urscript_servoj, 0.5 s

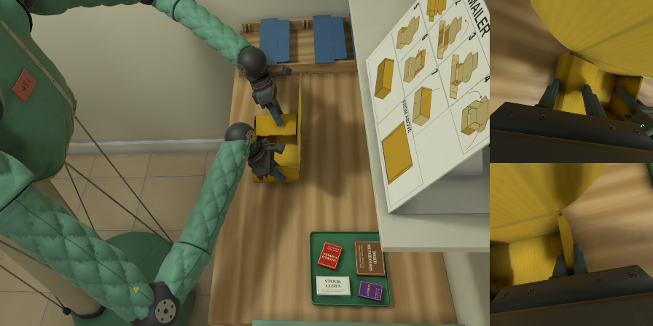R joints 32 24 -64 105 10 -88 72, 697 -8 34, 49 -8 -87, -15 -99 0, 9. L joints 42 50 -67 108 54 -57 50, 719 189 80, 30 -34 -89, -14 -94 31, 44. Torso joints 858. Base. Camera 649 -812 1161, -4 61 -79, 99 -8 -12
servoj([0.5538, 0.4223, -1.1100, 1.8335, 0.1776, -1.5328, 1.2512]) # right
rq_move(234) # right
servoj([0.7399, 0.8795, -1.1780, 1.8925, 0.9477, -0.9972, 0.8665]) # left
rq_move(152) # left
set_torso([0.858])
set_base([0.000, 0.000, 0.0000])

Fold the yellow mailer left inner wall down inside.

servoj([0.5545, 0.4218, -1.1106, 1.8319, 0.1812, -1.5289, 1.2476]) # right
rq_move(255) # right
servoj([0.7291, 0.8352, -1.2465, 1.9243, 0.5119, -1.1219, 1.0197]) # left
rq_move(193) # left
set_base([0.000, 0.000, -0.0001])
